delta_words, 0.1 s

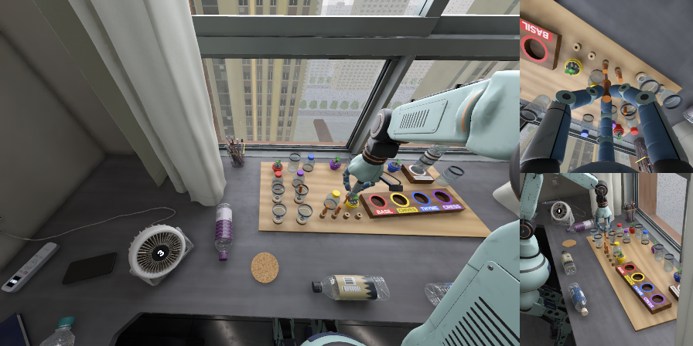R 314 478 351, 1 100 0, -100 1 2, 9, tips 0 -13 146, 11 7 146, -11 6 146. Base. Camera 691, 0 74 67, 100 0 0

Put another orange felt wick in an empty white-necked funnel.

R left 53 up 5 near 4 tipaway 0 close 9t500504498i494497497m505498498 B500500500
